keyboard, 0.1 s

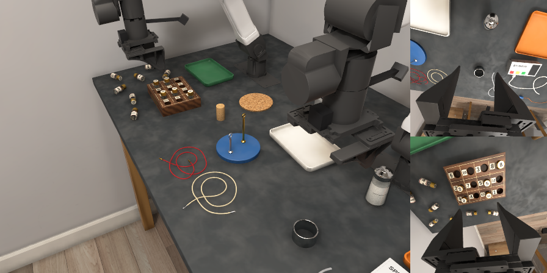R -157 428 928, 3 100 -1, 40 -2 -92, 75. L 228 387 460, 1 100 4, 43 3 -90, 75. Camera 556, -3 60 80, 100 6 0

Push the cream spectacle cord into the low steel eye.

L> x11
